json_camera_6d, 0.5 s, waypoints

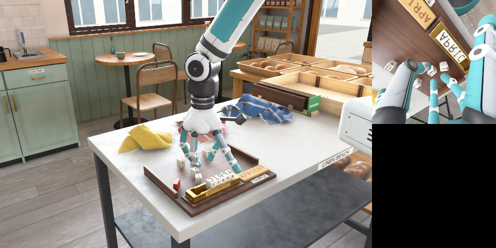R 44 92 845, 2 93 38, -90 18 -40, 31, tips 0 -23 147, 111 -36 131, 13 19 147, -14 19 147, -112 -36 129. Base. Camera 489, -2 -92 -39
{"arm": {"position": [0.044, 0.092, 0.845], "rotation": [0.441, 0.333, -0.834, -0.898, 0.180, -0.402], "gripper": 0.031, "thumb": [0.000, -0.023, 0.147], "index": [0.111, -0.036, 0.131], "middle": [0.013, 0.019, 0.147], "ring": [-0.014, 0.019, 0.147], "little": [-0.112, -0.036, 0.129]}, "base": [0.000, 0.000, 0.000]}

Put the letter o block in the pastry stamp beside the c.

{"arm": {"position": [0.032, 0.070, 0.900], "rotation": [0.967, 0.079, -0.242, -0.254, 0.379, -0.890], "gripper": 0.030, "thumb": [0.000, -0.022, 0.146], "index": [0.114, -0.037, 0.128], "middle": [0.013, 0.019, 0.146], "ring": [-0.014, 0.019, 0.146], "little": [-0.112, -0.036, 0.129]}, "base": [0.000, 0.000, 0.000]}
